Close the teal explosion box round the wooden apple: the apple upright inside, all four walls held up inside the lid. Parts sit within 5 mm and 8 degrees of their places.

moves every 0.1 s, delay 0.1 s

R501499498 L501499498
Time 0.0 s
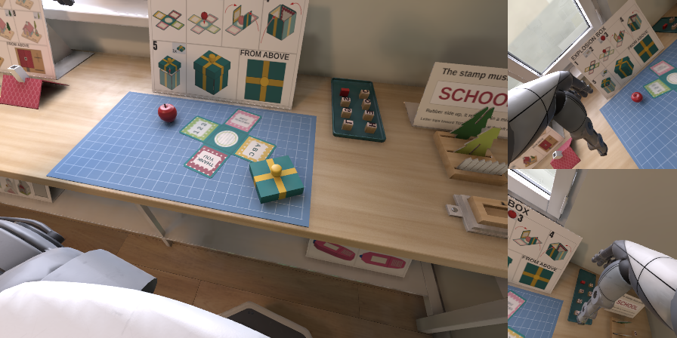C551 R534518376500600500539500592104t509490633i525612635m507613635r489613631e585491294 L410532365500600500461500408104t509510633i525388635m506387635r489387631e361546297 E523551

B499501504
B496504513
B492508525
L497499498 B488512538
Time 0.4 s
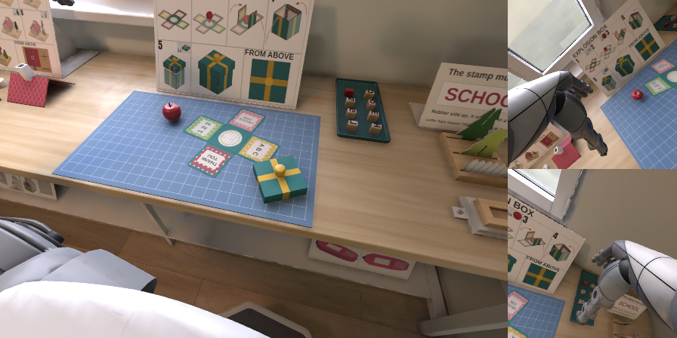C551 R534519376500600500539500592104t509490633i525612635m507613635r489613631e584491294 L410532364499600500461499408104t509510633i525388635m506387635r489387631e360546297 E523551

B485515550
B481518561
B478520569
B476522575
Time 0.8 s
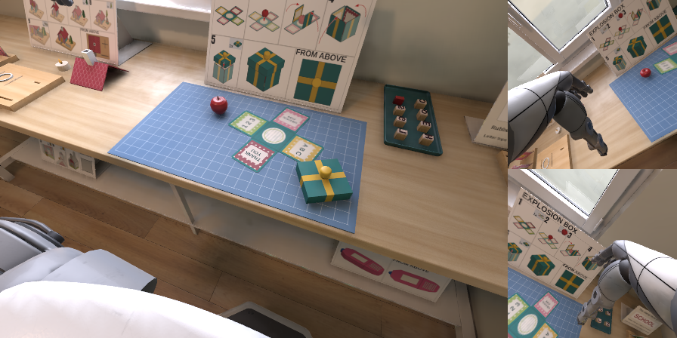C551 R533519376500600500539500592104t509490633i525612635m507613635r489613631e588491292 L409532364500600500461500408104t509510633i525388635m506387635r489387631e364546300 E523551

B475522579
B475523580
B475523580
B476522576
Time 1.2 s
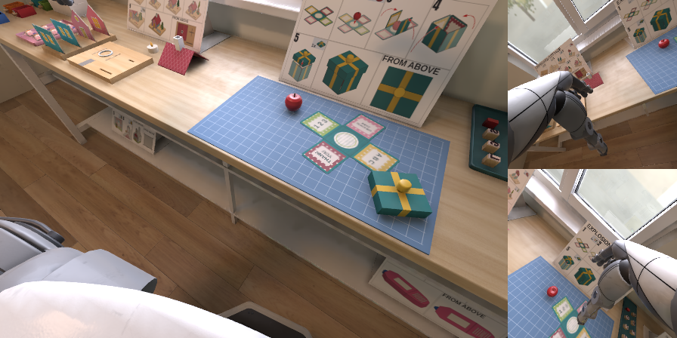C551 R534518376500600500539500592104t509490633i525612635m507613635r489613631e589491292 L410532364500600500461500408104t509510633i525388635m506387635r489387631e365546301 E523551

B477520571
B480518564
B483516554
B487513542
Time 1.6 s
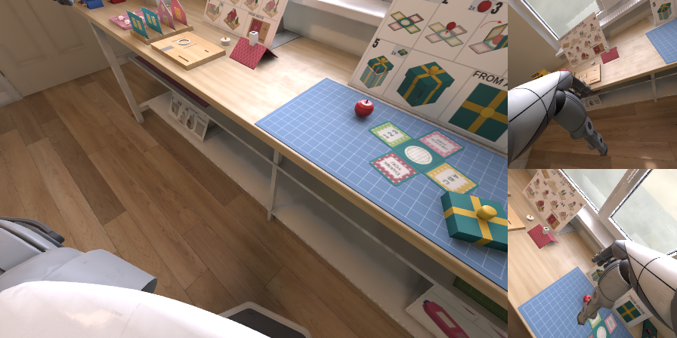C551 R534518376500600500539500592104t509490633i525612635m507613635r489613631e588491293 L410532364500600500460500408104t509510633i525388635m506387635r489387631e364546300 E523551

B491509529
B495505517
hold
hold
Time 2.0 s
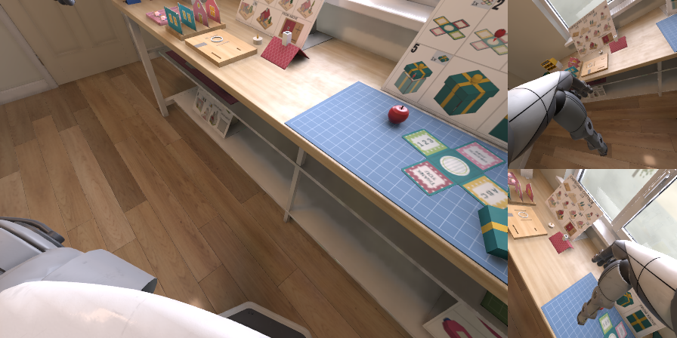C551 R534518376500600500539500592104t509490633i525612635m507613635r489613631e586491294 L410532365500600500460500408104t509510633i525388635m506387635r489387631e362546298 E523551

hold
hold
hold
R500499498 E491500
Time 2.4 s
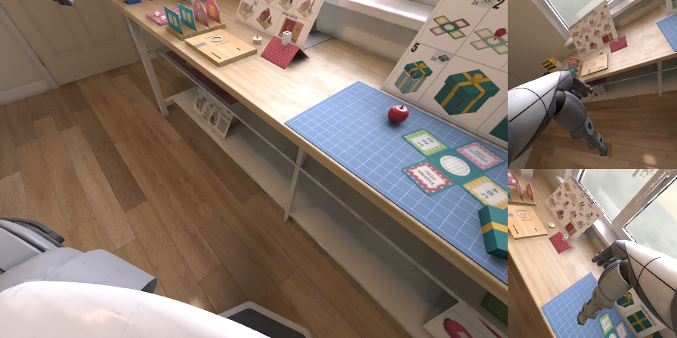C551 R534519376500600500539500592104t509490633i525612635m507613635r489613631e585491294 L410532365500600500460500408104t509510633i525388635m506387635r489387631e361546297 E523551

E467500
E436500
E409500
E402500
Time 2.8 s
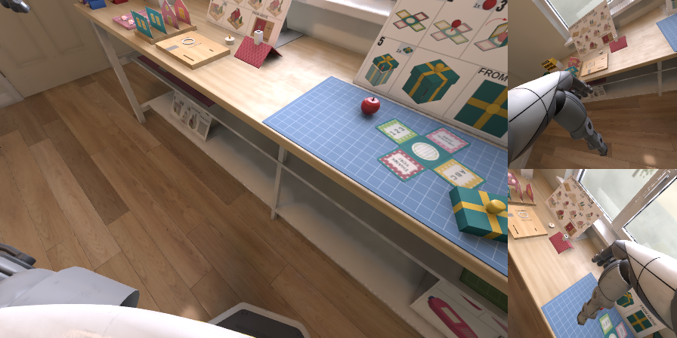C551 R512519379500600500525500597104t509490633i525612635m507613635r489613631e575491306 L391532349500600500475500403104t509510633i525388635m506387635r489387631e353546275 E515551

E417500
E447500
hold
hold
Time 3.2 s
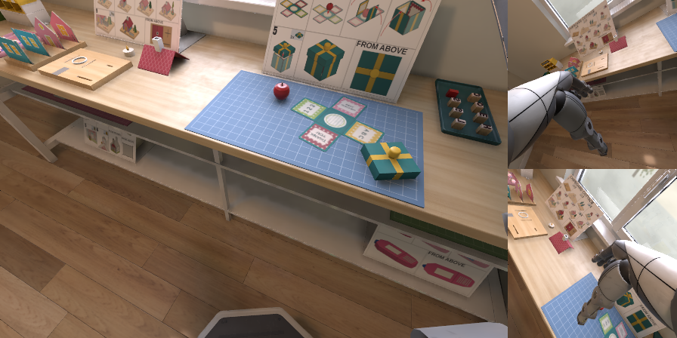C551 R464519375500600500493500600104t509490633i525612635m507613635r489613631e548491325 L360532307500600500507500400104t509510633i525388635m506387635r489387631e347546225 E496551

hold
hold
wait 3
R500499498500500502500
R496500497499500505500
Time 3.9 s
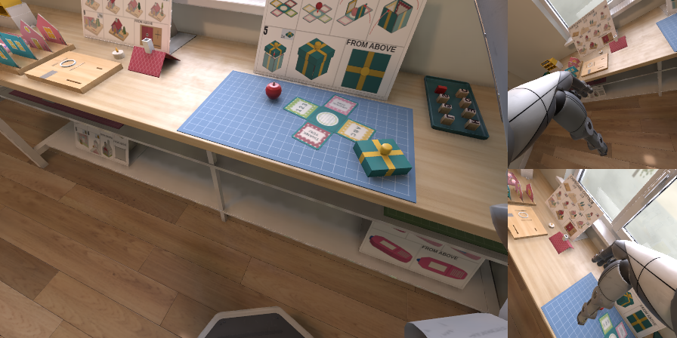C551 R462519374500600500491500600104t509490633i525612635m507613635r489613631e546491326 L358532305500600500509500400104t509510633i525388635m506387635r489387631e347546222 E495551

R491500496498501509500e501502502
R486501493496502514500e504502502
R481500490494502519500e507504503
R477498487491503524500e509506505
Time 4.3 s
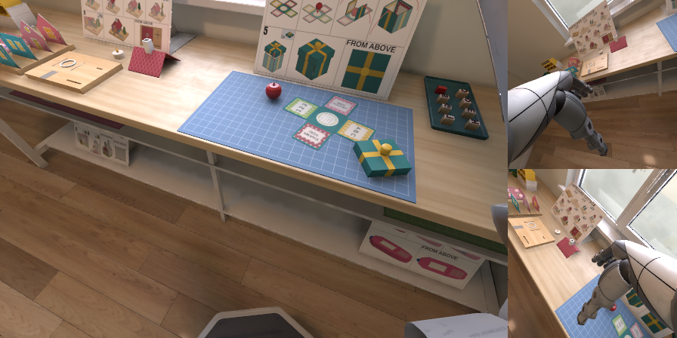C551 R456519372485599496492503600104t509490633i525612635m507613635r489613631e547492327 L358532305500600500509500400104t509510633i525388635m506387635r489387631e347546222 E495551

R474495484488505528500e512507506
R473490480484506532500e515507506
R472485477479508536500e517509506
R474477476473510539500e519510507
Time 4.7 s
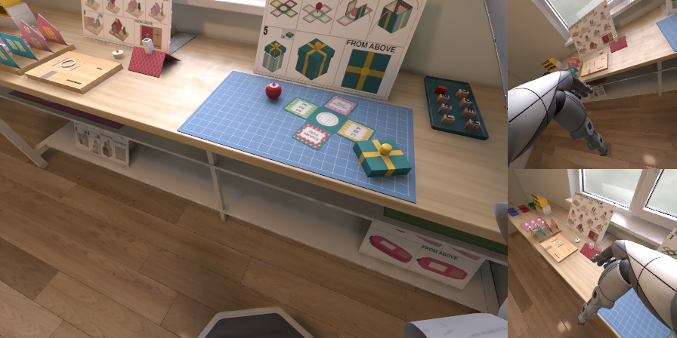C551 R443516364447583481495519598104t509490633i525612635m506613635r489613631e552494329 L358532305500600500509500400104t509510633i525388635m506387635r489387631e347546222 E495551

R477469477467512542500e521511507
R483462480461514543500e523512507
R492457486455515544500e524514507
R502451495448516544500e526515506
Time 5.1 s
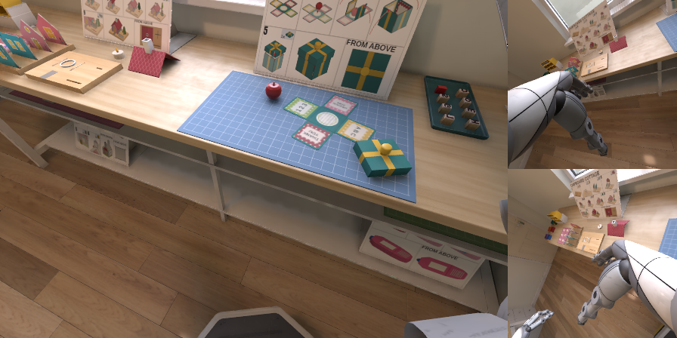C551 R433503356412535469491554584104t509490633i525612635m506613635r489613631e561497331 L358532305500600500509500400104t509510633i525388635m506387635r489387631e347546222 E495551

R512450508442517545500e527516506
R523453521437518545500e527516505
R534462534433518545500e528518505
R543473545429517545500
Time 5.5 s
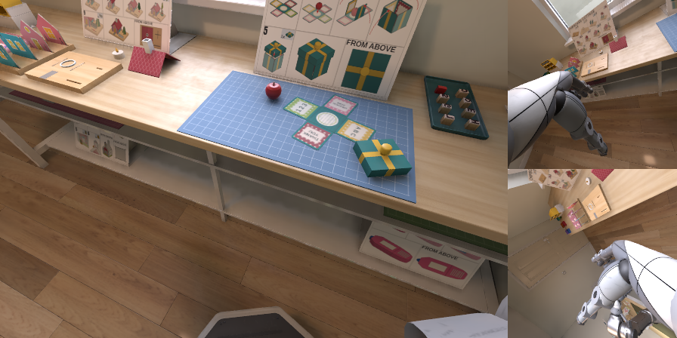C551 R437478362412452505454586521104t509490633i525612635m506613635r489613631e572501332 L358532305500600500509500400104t509510633i525388635m506387635r489387631e347546222 E495551

R546483552426516546500
R539492550428513544500
R524499541433510539500e498510505
R508505530439507533500e487506506
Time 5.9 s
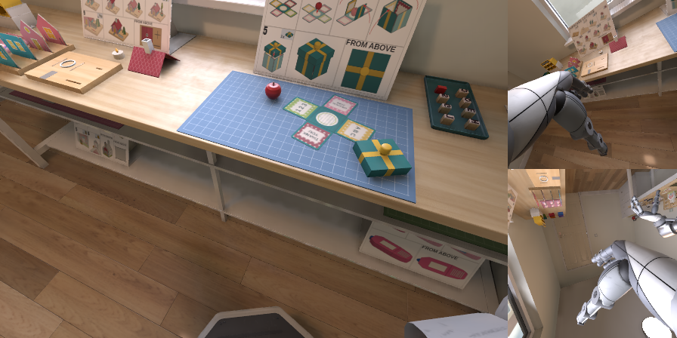C551 R454472383451448570414542470104t509490633i525612635m506613635r489613631e581505332 L358532305500600500509500400104t509510633i525388635m506387635r489387631e347546222 E495551

R498512521443506529500
R496517515445507527500
R500522512445510525500
R508526511446516523500
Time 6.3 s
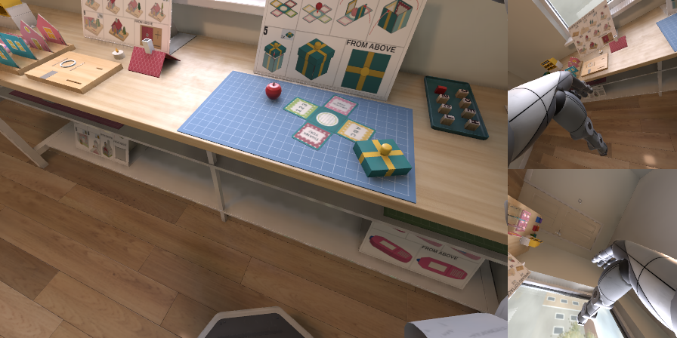C551 R455480396471513595408467476104t509490633i525612635m506613635r489613631e576506334 L358532305500600500509500400104t509510633i525388635m506387635r489387631e347546222 E495551

R519527508448523521500e490487495
R527528503452528519500e493483492
R532530498457530515500e496483491
R533534494461530512500e497486493
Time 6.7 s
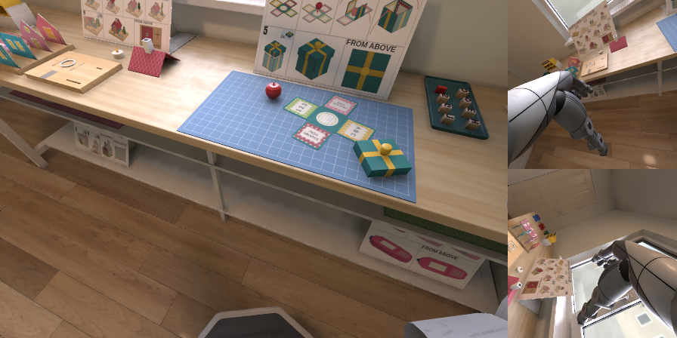C551 R464494398486569571425446538104t509490633i525612635m506613635r489613631e572501332 L358532305500600500509500400104t509510633i525388635m506387635r489387631e347546222 E495551

R534541492463530510500e498490495
R534547491466530508500e499494497
R532549490469528505500e499499499
R528544489474525503500e499501501
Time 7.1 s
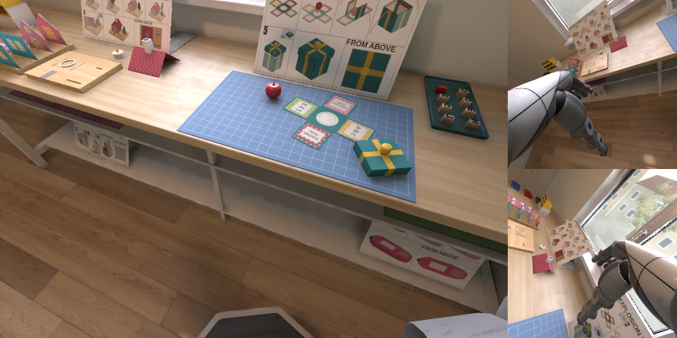C551 R478513394496595532458469586104t509490633i525612635m506613635r489613631e573497330 L358532305500600500509500400104t509510633i525388635m506387635r489387631e347546222 E495551

R524538488479521501500e499503502
R520530489484517500500e498503502
R515523491488513499500e498503502
R510514494492509499500e497501501
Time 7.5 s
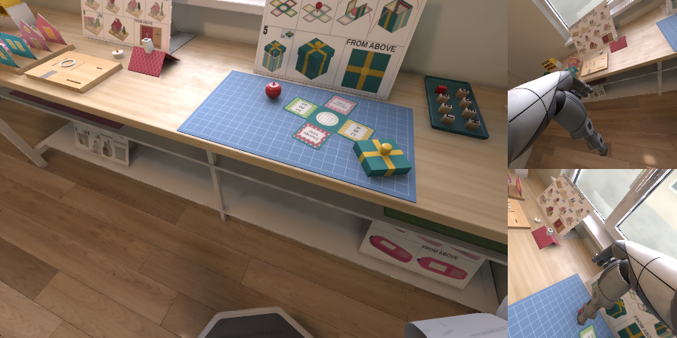C551 R486527389499600508483492598104t509490633i525612635m506613635r489613631e575498330 L358532305500600500509500400104t509510633i525388635m506387635r489387631e347546222 E495551

R506506496
R503501498498501500500
hold
R501499499500500500500
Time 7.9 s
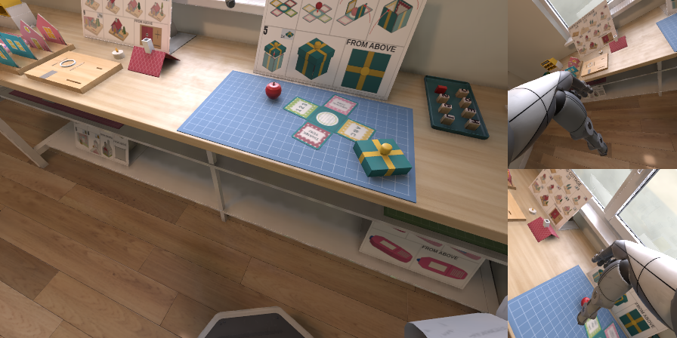C551 R489531387500600500491500600104t509490633i525612635m506613635r489613631e575498330 L358532305500600500509500400104t509510633i525388635m506387635r489387631e347546222 E495551

hold
Lm500501500
Li497500500m499516499r500509501
Li494500500m498543486r499540495
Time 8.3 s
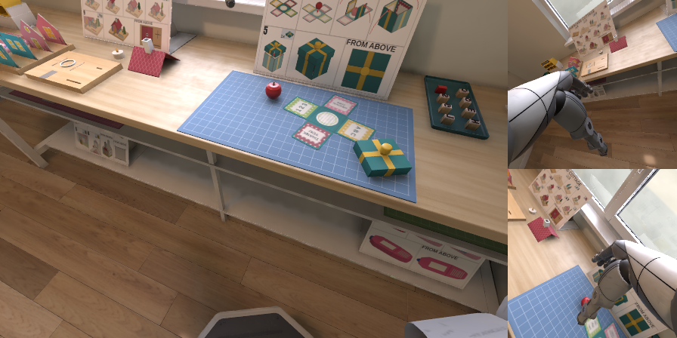C551 R488531387500600500491500600104t509490633i525612635m506613635r489613631e574498330 L358532305500600500509500400104t509510633i525388635m506388635r489387631e347546222 E495551

Li493500500m499559462r500566467
Li494500500m501547449r500557446
Lm502523460r502529450
Lm501506480r501506473
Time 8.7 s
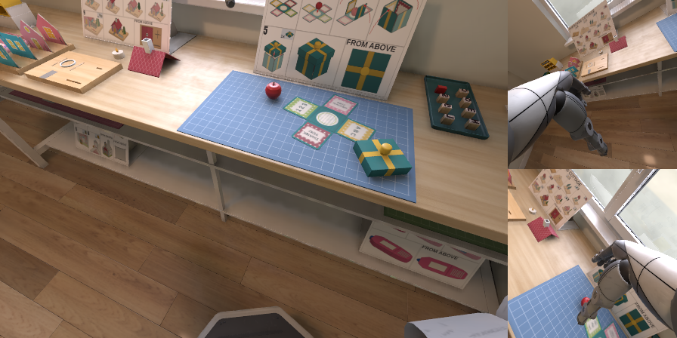C551 R488531387500600500491500600104t509490633i525612635m506613635r489613631e574498330 L358532305500600500509500400074t509510633i517388634m506451592r488455590e347546222 E495551

Lr501502491
Lm500500498r500500495
hold
hold
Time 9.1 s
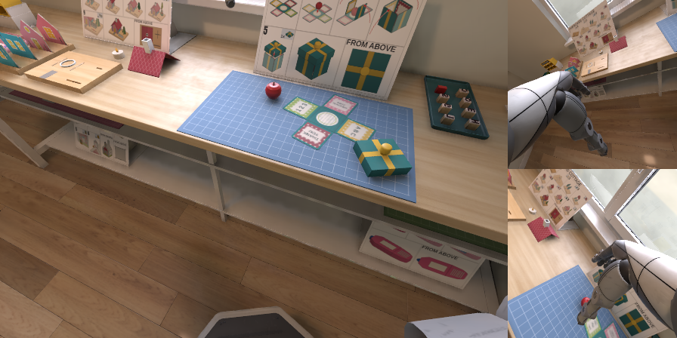C551 R488531387500600500491500600104t509490633i525612635m506613635r489613631e574498330 L358532305500600500509500400073t509510633i516388634m506453581r489458574e347546222 E495551

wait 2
L501501501500499499500
L501504505501498498500
L501508510501496496500e499507506
L501512514501494495500e499510509
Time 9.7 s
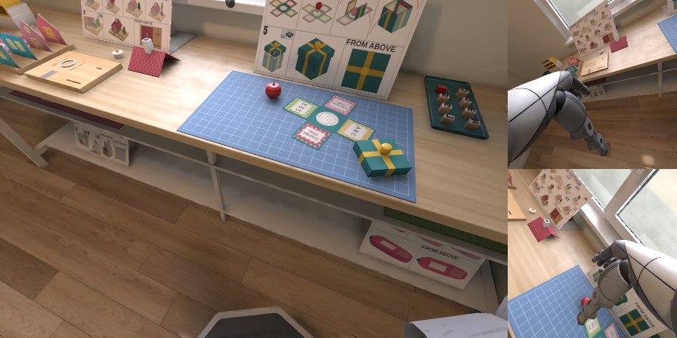C551 R488531387500600500491500600104t509490633i525612635m506613635r489613631e574498330 L358533306501600500511500401073t509510633i516388634m507453580r489457572e347546222 E495551

L502515519502493493500e498514513
L504519524502492492500e499517513
L507521530503491491500e499519516
L510526534503491490500e500521522
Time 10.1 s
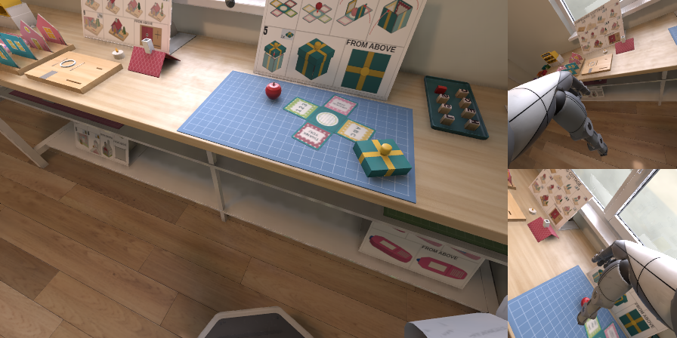C551 R488532387500600500491500600104t509490633i525612635m506613635r489613631e575498330 L359540314511599502520500402073t509510633i516388634m507453580r489457572e347552226 E495551

L515526540503491489500e501522526
L521528544503491488500e502523529
L528529548503491488500e503523532
L536528551503492488500e505522537
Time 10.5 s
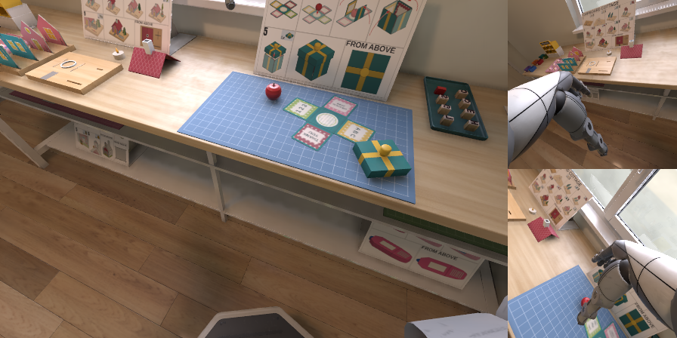C551 R488532387500600500491500600104t509490633i525612635m506613635r489613631e575499330 L365551330526596507532498405073t509510633i516388634m507453580r489457572e347560236 E495551

L545526554504493488500e508521542
L553525554504495488500
L561524553504496489500e513518547
L568523552504498490500e516513550
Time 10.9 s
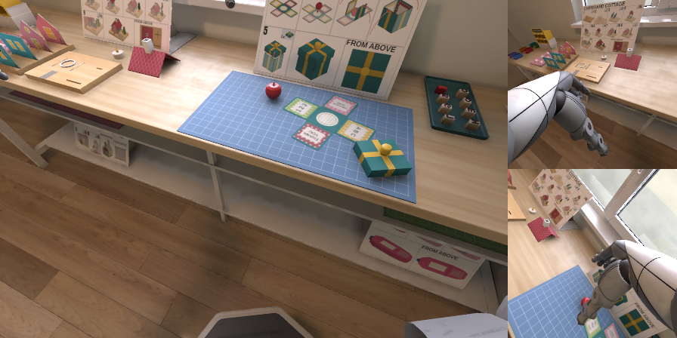C551 R488532387500600500491500600104t509490633i525612635m506613635r489613631e575498330 L382562353541590513541495409073t509510633i516388634m507453580r489457572e350567253 E495551

L574521549504501491500e519510551
L579520544503503492500e521507550
L582520538503505494500e523505548
L584519531504506495500e525503546
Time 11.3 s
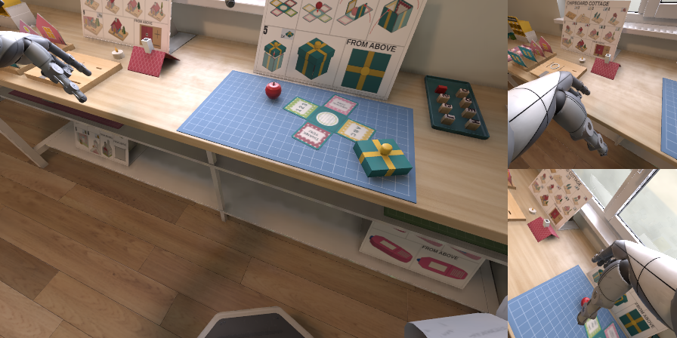C551 R488531387500600500491500600104t509490633i525612635m506613635r489613631e574498330 L412571373552584515540492409073t509510633i516388634m507453580r489457572e357570273 E495551

L583517524504507496500e526497544
L580516517503507497500e526493541
L575514511503507499500e526493537
L569514505503507499500e525491533
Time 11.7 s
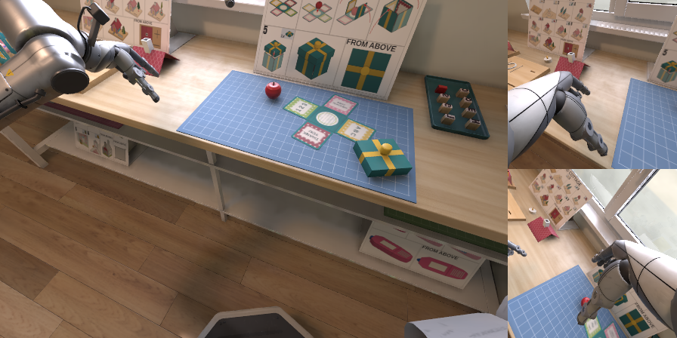C551 R488531387500600500491500600104t509490633i525612635m506613635r489613631e574498330 L445578384557581512531493405073t509510633i516388634m507453580r489457572e367568292 E495551

L562513501503508500500e524491529
L553512498502507500500e521491524
R501499499 L544509496502506501500e520491521
L535508496502505501500e517492517
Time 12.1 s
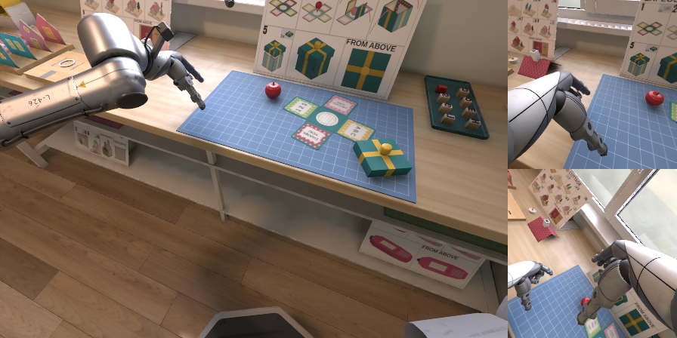C551 R488531387500600500491500600104t509490633i525612635m506613635r489613631e574498330 L470584386557581509521496402073t509510633i516388634m507453580r489457572e376564304 E495551

L526506496501504500500e512494512
L517504497501503500500e507496507
L509502497
hold
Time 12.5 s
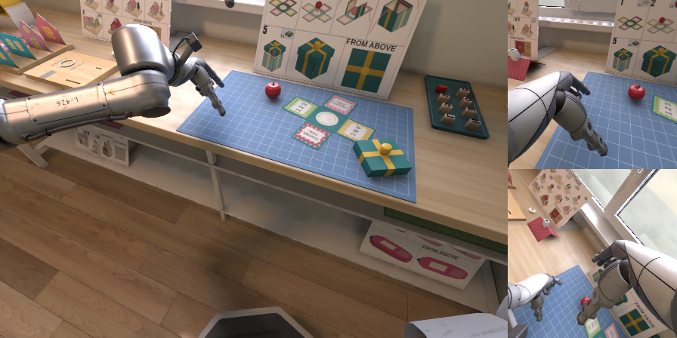C551 R488531387500600500491500600104t509490633i525612635m506613635r489613631e574498330 L482587384557582507515498401073t509510633i516388634m507453580r489457572e381560309 E495551

hold
hold
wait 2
L501498499
L500498498
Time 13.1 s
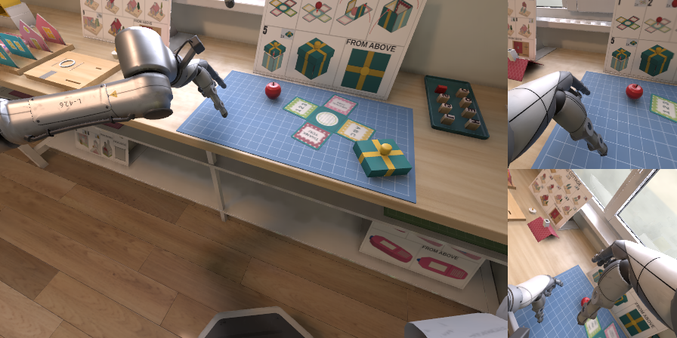C551 R488531387500600500491500600104t509490633i525612635m506613635r489613631e574498330 L482588384557582507515498401073t509510633i516388634m507453580r489457572e381561309 E495551

hold
hold
L501499499
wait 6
R502500499 Lt500498501i500502501
R506506501t501503501i500496501m500496500r500496500 Lt501494501i500509502
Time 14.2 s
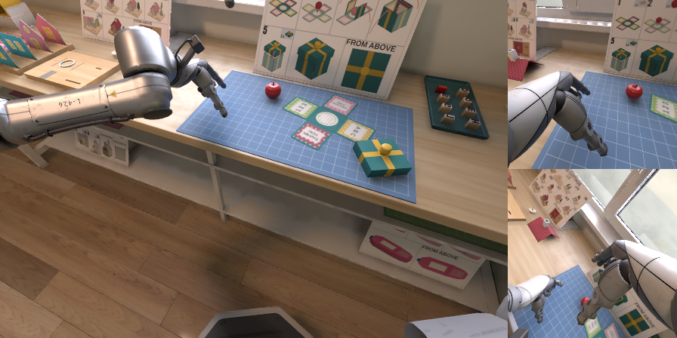C551 R488531387500600500491500600104t509490633i525612635m506613635r489613631e574498330 L482588384557582507515498401073t509510633i516388634m507453580r489457572e381561309 E495551

R513514505t501507501i500493501m500493500r500493500 Lt501491501i500512501
R521524509t502510501i500490500m500490500r500490500 Lt502490500i500513500
R527531511t502511500i500490500m500489500r500489500 Lt501493500i500510499
R530535512t502509499i500491499m500489500r500489500 Li500503500
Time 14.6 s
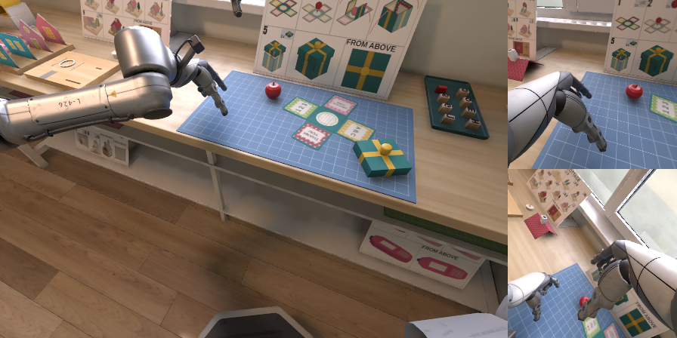C551 R492535389500600500491500600096t509495634i525606636m506608635r489608631e579502331 L482587384557582507515498401062t510504634i516399636m507453580r489457572e381561309 E495551

R531536512t501509500i500490500m500489500r500489500 Lt501498498i500503499
R532537513t501509500i500490500m500490500r500495500e525522501
R531538513t501505500i500495500m500495500r500495500e523521500 Lt501495500
R528540512t501503500i500496500m500496500r500496500 Li500502500
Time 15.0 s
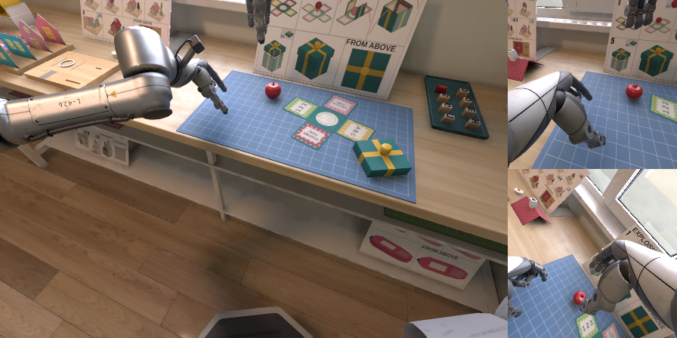C551 R505552395500600500491500600068t512508634i525592636m506592635r489594631e590511331 L482588384557582507515498401051t511497634i516406635m507453580r489457572e381561309 E495551

R524541509t500499500i500499500m500499500 Lt500491500i500508500m500500498r500500498
R516540506t500507500i500495500m500497500 Lt500497500i500501500m500501500r500500499
R508537502t500501500i500499500m500499500 Lt500499499i500498500m500500501
R502529500t500503500i500498500m500499500 Lm500500501r500500501
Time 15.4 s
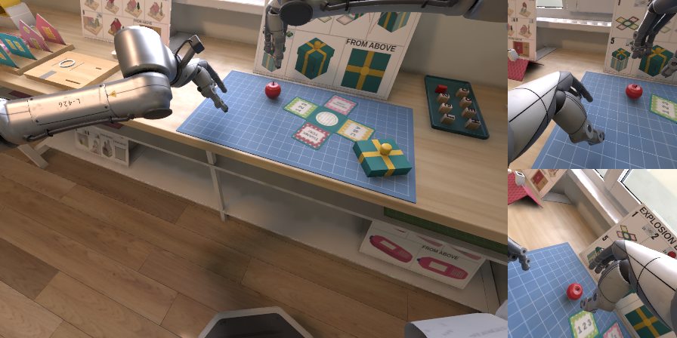C551 R515569399500600500490500600061t512511634i525588636m506589635r489590631e597520331 L482587384557582507515498401041t512490634i516411634m507453579r489457570e381561309 E495551

R500520499t500499500i500502500m500501500
R500510499 Li500499500
hold
hold
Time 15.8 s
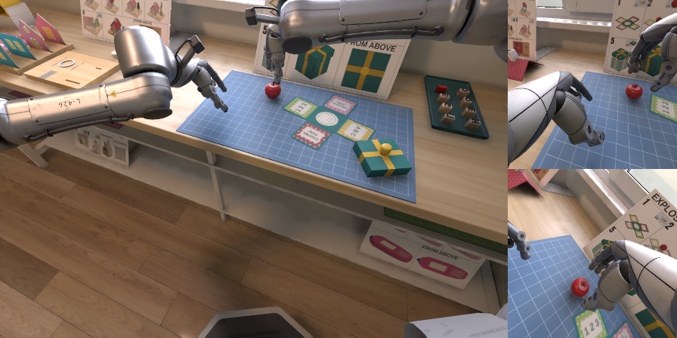C551 R515579399500600500491500600059t512513634i525588636m506589635r489590631e599525332 L482587384557582507515498401045t512492633i516407634m507453580r489457571e381561309 E495551

hold
hold
hold
R500498498
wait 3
R500507499e497502502
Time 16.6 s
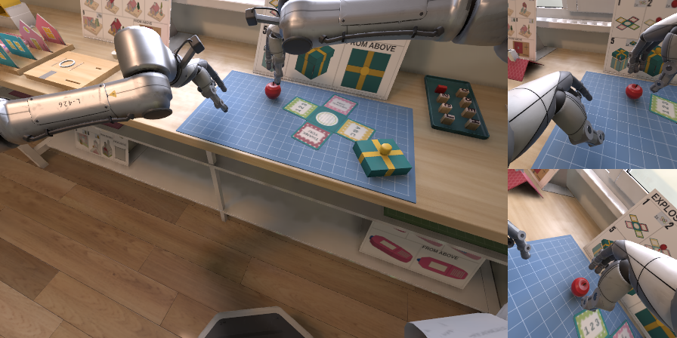C551 R515578399500600500491500600059t512513634i525588636m506589635r489590631e599525332 L482587384557582507515498401045t512492633i516407634m507453580r489457571e381561309 E495551

R500515500
R500522500
R501524500
R501522499
